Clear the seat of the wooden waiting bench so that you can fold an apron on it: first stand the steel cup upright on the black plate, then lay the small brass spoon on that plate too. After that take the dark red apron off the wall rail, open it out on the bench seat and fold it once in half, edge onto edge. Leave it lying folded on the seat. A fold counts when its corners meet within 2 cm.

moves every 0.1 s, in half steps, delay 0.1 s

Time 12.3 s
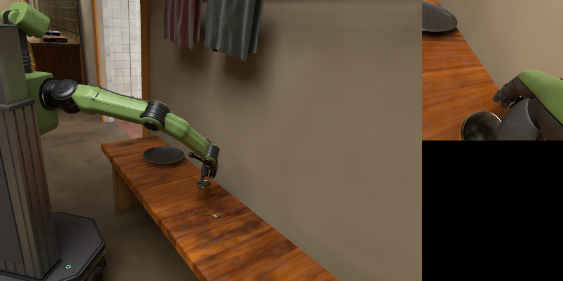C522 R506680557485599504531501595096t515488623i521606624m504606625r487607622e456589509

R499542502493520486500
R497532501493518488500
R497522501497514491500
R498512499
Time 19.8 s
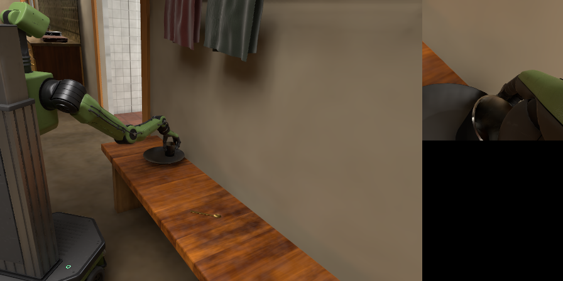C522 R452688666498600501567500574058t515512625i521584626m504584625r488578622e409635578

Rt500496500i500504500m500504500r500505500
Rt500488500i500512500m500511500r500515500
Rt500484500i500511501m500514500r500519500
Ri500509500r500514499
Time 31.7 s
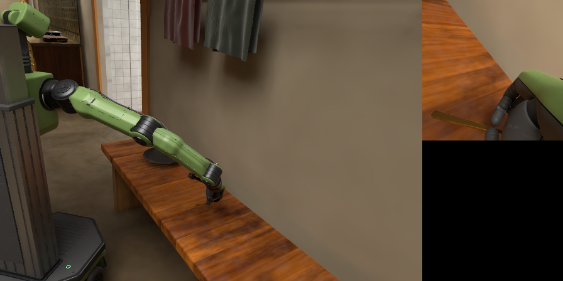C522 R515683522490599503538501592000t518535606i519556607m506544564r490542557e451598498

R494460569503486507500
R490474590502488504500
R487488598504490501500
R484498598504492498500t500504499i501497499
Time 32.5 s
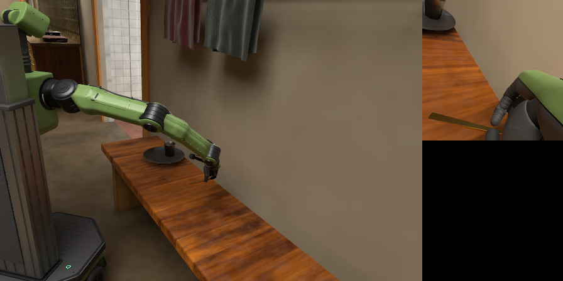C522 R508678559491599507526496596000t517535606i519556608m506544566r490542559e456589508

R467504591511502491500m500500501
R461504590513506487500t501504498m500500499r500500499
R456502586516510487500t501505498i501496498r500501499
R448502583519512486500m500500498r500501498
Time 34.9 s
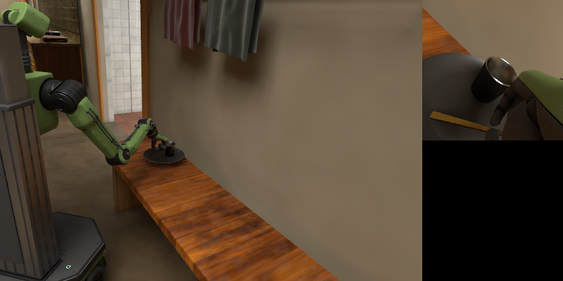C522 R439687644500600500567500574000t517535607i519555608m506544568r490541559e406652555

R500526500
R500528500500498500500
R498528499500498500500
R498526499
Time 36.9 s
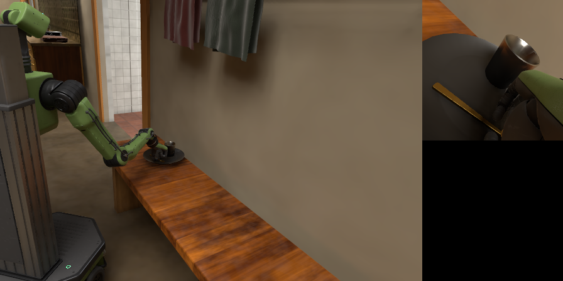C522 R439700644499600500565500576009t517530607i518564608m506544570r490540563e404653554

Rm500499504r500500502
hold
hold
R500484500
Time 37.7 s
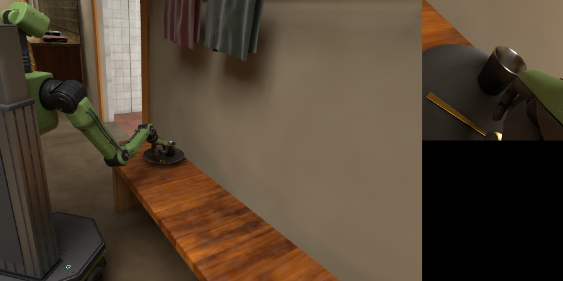C522 R439691644500600500566500575009t517530607i518564608m506543574r490540566e405653554

R501410503498504499500
R501426503498504499500
R500450500
R498474499
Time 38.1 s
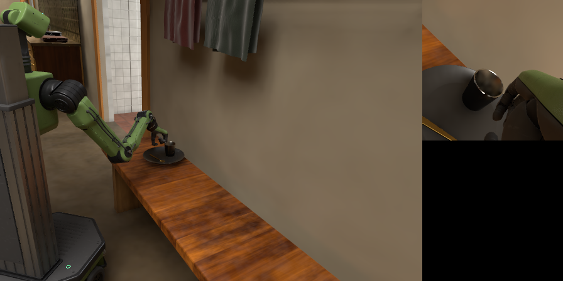C522 R439675644501600499569500573009t517530607i518564608m506543574r490540566e408650557

R498492499500500500500
R500500500
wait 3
Rt500500501i500501502m500501501
Rt501493509i499509511m499499510r500499505
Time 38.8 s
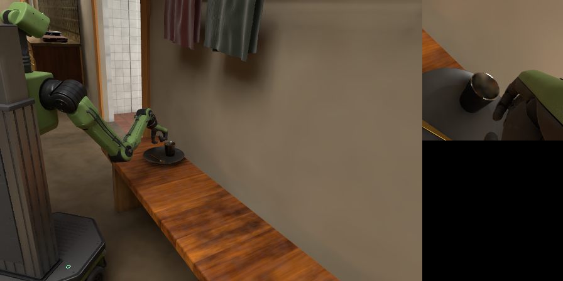C522 R439672644501600499569500573009t517530607i518564608m506543574r490540566e409649558

Rt501482517i500525517m498512533r499502527
Rt500469516i502533513m498542547r498529551
Rt500468507i504526504m498555538r497557548
Rt497478500m500544516r499557526
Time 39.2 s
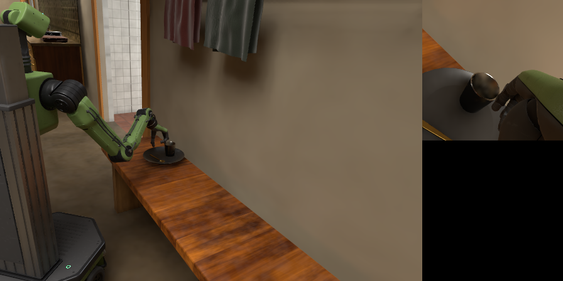C522 R439673644501600499569500573062t518504625i518595626m504568618r489553609e409649558

Rt497489497i502507498m500523501r500533505
Rt498495499m500512499r500516498
Rr500509498
Ri500501500
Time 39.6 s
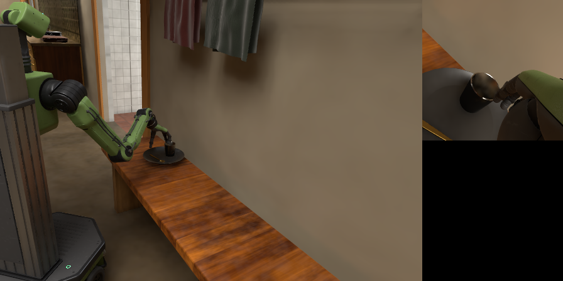C522 R439673644501600499569500573096t515488623i521605624m504605625r488604622e409649558

hold
R500488500t500508501i500486501m500491500r500491500
R500464500498502499500t500516501i500483501m500488500r500488500
R501434503503498495500t499515501i500486501m500488500r500488500
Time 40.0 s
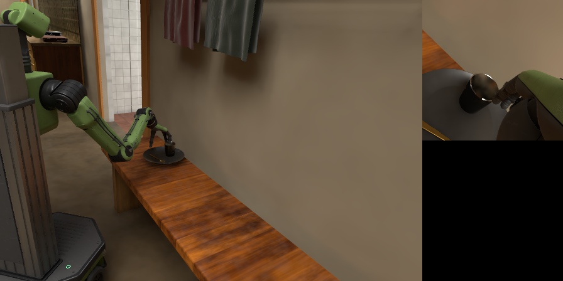C522 R439671644501600499569500572091t516493624i521597625m504600625r488601622e409649559

R502408511515490486500t499513500i500487500m500488500r500488500
R506400516524482475500t500513500i500487500m500488500r500488500
R509400518532476466500t500513500i500490500m500488500r500488500
R508410520536472461500t500505500m500490500r500494500
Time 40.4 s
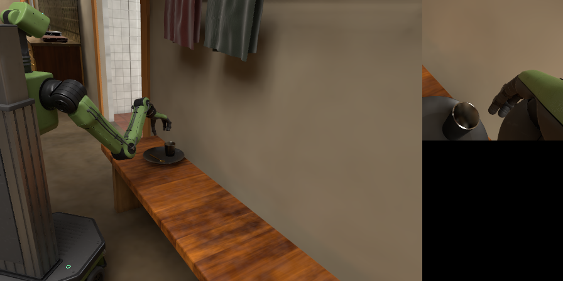C522 R440651647514598513561481577056t515511624i521579625m504585625r488585622e412647560

R507418522537472460500t500503500m500495500r500495500
R509426523536474461500t500499500i500499500m500501500r500496500
R510428521534474460500t500505500i500497500m500499500
R508428520535474459500t500502500i501500500m500498500
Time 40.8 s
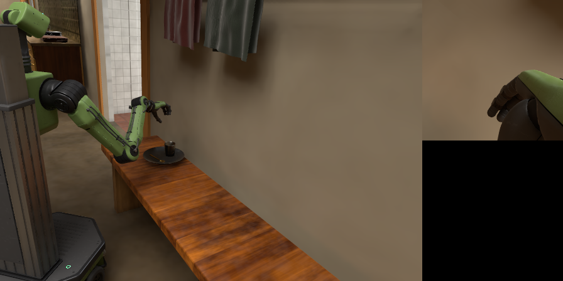C522 R443630654538580547529442576046t515516624i521575625m504579625r488577622e418647552

R508430520535474459500t500503500i500498500m500498500
R509430518535474459500t500499500i500501500m500499500
R510430517535476459500
R512428515536476457500
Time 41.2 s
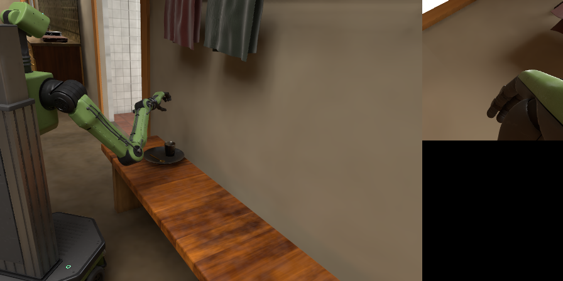C522 R445616658547554570498422562043t515518624i521575625m504577625r488577622e423645546

R512428515538476458500i500501500
R511430512539478461500
R510430510540480462500t500501500
R510430507542484463500
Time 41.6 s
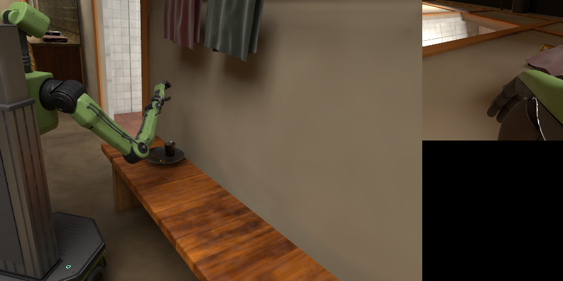C522 R448599662545518588464414536044t515517624i521576626m504577625r488577622e429641544

R511430502544486464500
R511430498547490467500
R511430495549492470500
R510430492552494473500
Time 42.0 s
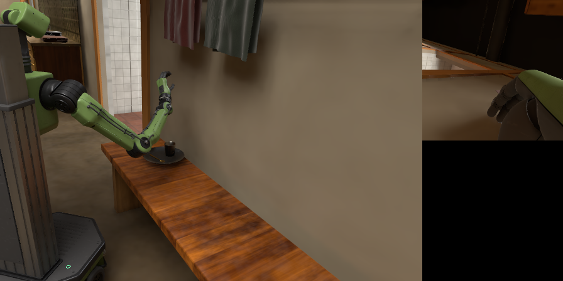C522 R450583662536476590440420503044t515518624i521576625m504577625r488577622e431637550

R508432488555498477500
R507430486557500480500
R507428483558502482500
R505428482558504486500
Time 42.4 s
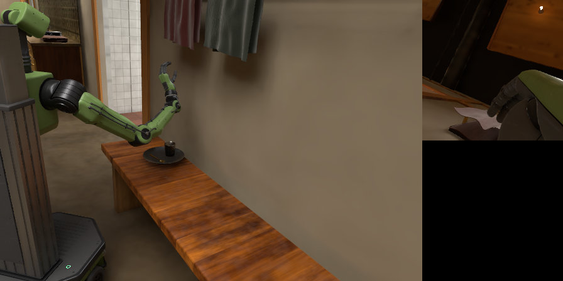C522 R452566659527436572428437471044t515518624i521576625m504577625r488577622e429630565

R506430480556506489500
R503442481546506493500
R500456486534504496500
R500474490521502497500
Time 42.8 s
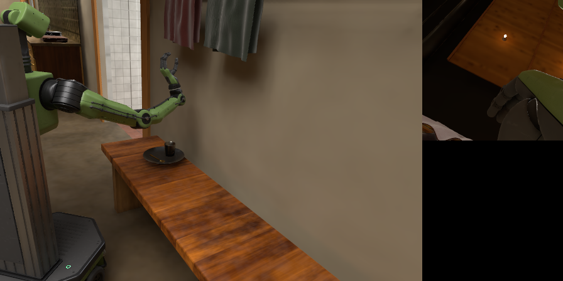C522 R453551653524412542422457454044t515518624i521576625m504577625r488577622e426616581

R501488496
hold
hold
R499500502500500500500
hold
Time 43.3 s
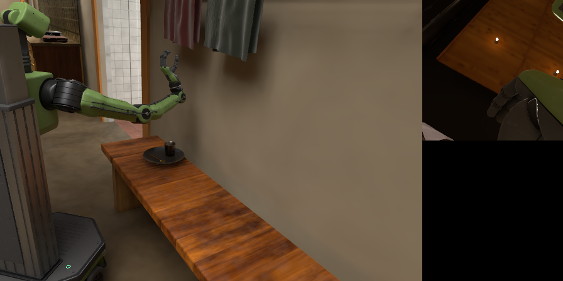C522 R453549652523410536422460452044t515518624i521576626m504577625r488577622e425611585

hold
R515492510497502505500
R530484520493504510500
R531470521494502513500
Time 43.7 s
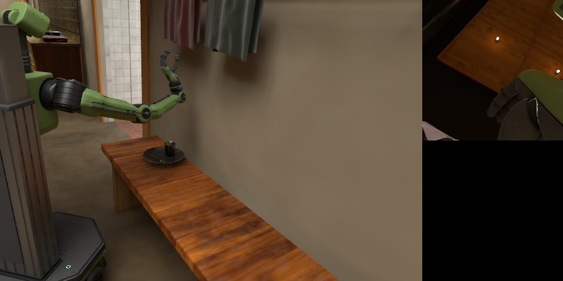C522 R454548653525411537422459453044t515518624i521576626m504576625r488577622e425610586

R526460518495502511500
R517456511499502509500
R509460508501500506500
R504462505502500504500
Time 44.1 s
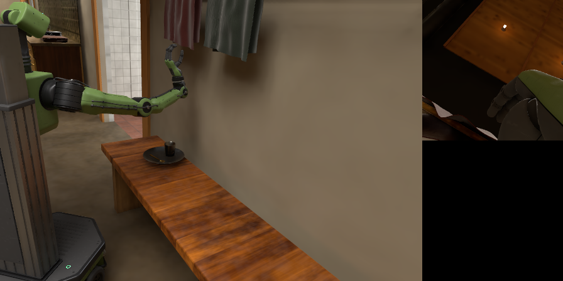C522 R460541657532414539425452455044t515518624i521576625m504577625r488577622e425603589

R501462503503500502500
R499464502503500502500
R497468501503500502500
R500482500
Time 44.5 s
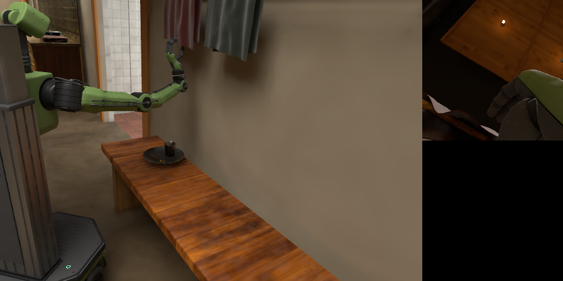C522 R461533657534414537426451454044t515518624i521576625m504577625r488577622e425598591

R500494500
hold
Rt500504500i500495500m500496500r500496500
Rt500505500m500495500r500495500
Rt500505500i500495500m500495500r500495500
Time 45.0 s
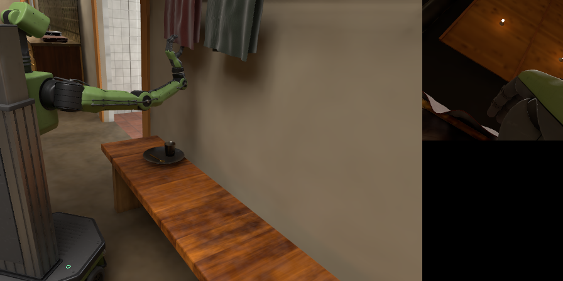C522 R461530657535414537426451454042t515518624i521575626m504576625r488576622e424596591

Rt500504500i500494500m500495500r500495500
Rt500504500i500495500m500495500r500495500
Rt500504500i500494500m500495500r500495500
Rt500505500i500494500m500495500r500495500
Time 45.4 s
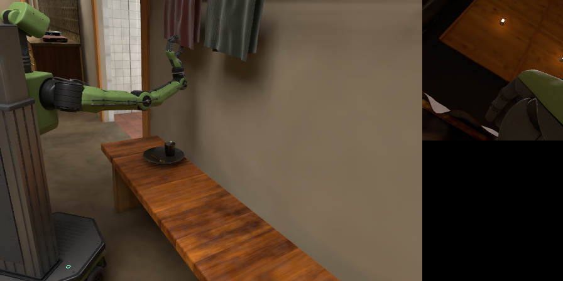C522 R460530657535414537426451454028t515525625i521567626m504568625r488568622e424596591

Rt500505500i500494500m500495500r500495500
Rt500505500i500494500m500495500r500495500
Rt500505500i500494500m500495500r500495500
Rt500505500i500494500m500495500r500495500
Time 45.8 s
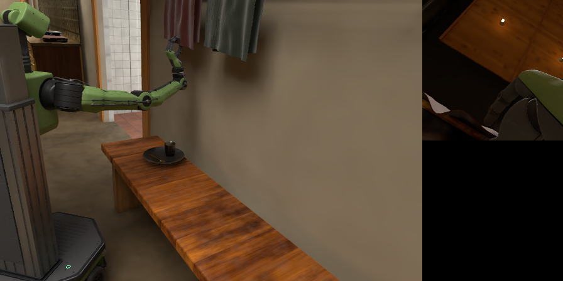C522 R460530657535414537426451454016t515530625i521560626m504562625r488563622e424596591

Rt500505500i500494500m500495500r500495500
Rt500505500i500494500m500495500r500495500
Rt500505500i500493499m500495500r500495500
Rt500505500i500493498m500495500r500495500
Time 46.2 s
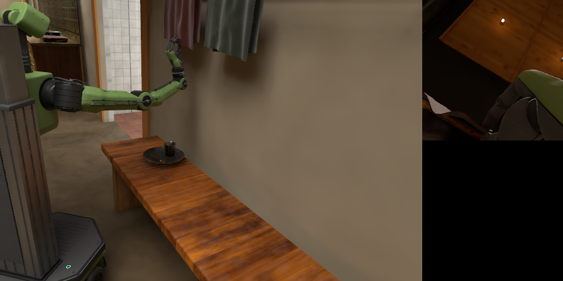C522 R461530657535414537426451454004t515536625i521553626m504556625r488556622e424596591

Rt500506500m500495500r500495500
Rt500508500m500494500r500495500
Rt500505498i499497499m500499499r500495500
Rt501516494i498490496m500496497
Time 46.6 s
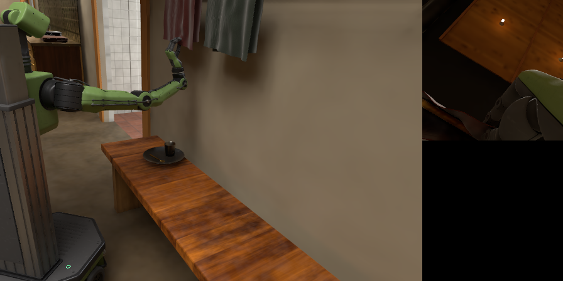C522 R461530657535414537426451454000t515538626i522551626m504550626r488549622e424596591

Rt503527488i498483493m501493496
Rt504534485i498480491m501491496
hold
Rt505533485
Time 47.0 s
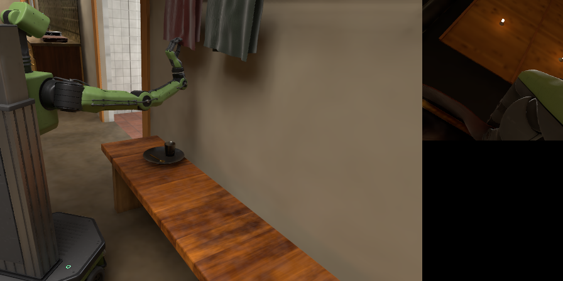C522 R461530657535414537426451454000t514539625i518551625m504549625r488547622e424596591

Ri499480491
hold
hold
hold
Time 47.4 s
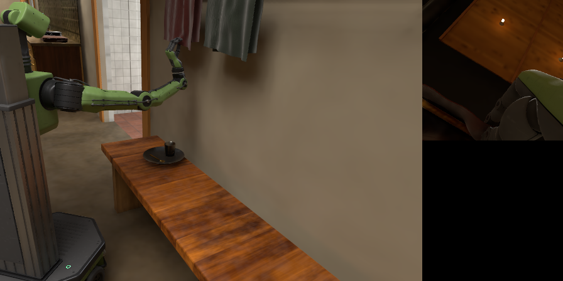C522 R461530657535414537426451454000t515540625i522550626m504549625r488547622e424596591

hold
hold
hold
hold
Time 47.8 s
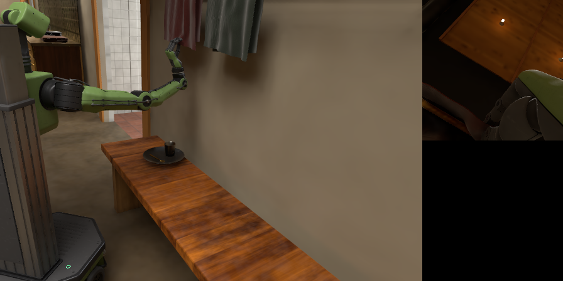C522 R460530657535414537426451454000t516540625i522550626m504549625r488547622e424596591

hold
hold
hold
hold
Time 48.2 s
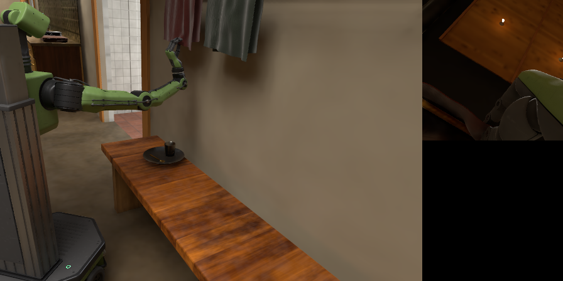C522 R460530657535414537426451454000t516540625i522550626m504549625r488547622e424596591

hold
hold
hold
hold
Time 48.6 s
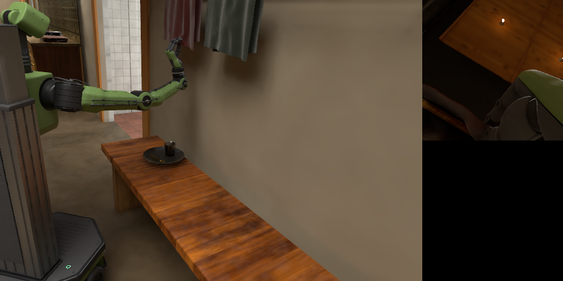C522 R461530657535414537426451454000t516540625i522550626m504549625r488547622e424596591

hold
hold
hold
hold
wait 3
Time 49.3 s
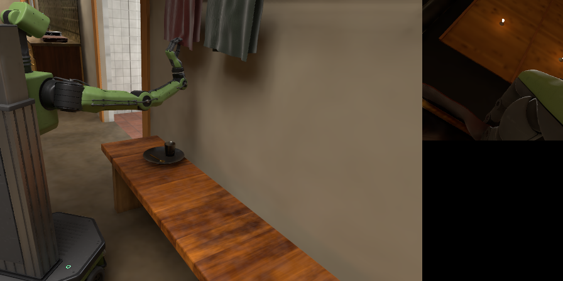C522 R461530657535414537426451454000t516540625i522550626m504549625r488547622e424596591

hold
hold
R496500495495490497500
R490502486489478495500
R483506479481468492500
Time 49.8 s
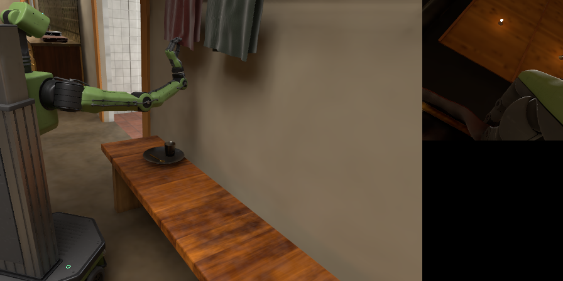C522 R460530657532414541428450451000t516540625i522550626m504549625r488547622e425598590

R472508474474462492500
R465506469467458495500
R465504466463458497500
R465502466460460502500
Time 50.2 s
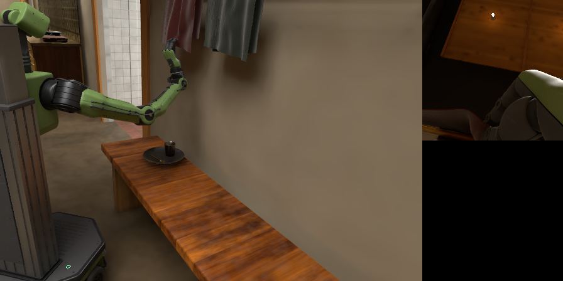C522 R452532651510427568443440444000t516540625i522550626m504549625r488547622e432614576

R464502468458462505500
R459500468454464510500
R456496468452468514500
R452494467450472517500
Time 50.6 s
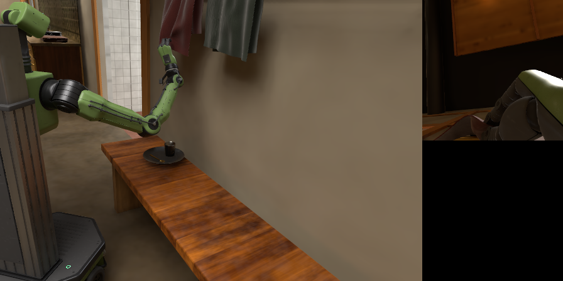C522 R444533646495451587460421453000t516540625i522550626m504549625r488547622e439618563

R449492465450478520500
R441492465453484524500
R433492464458488527500
R424494463466492525500
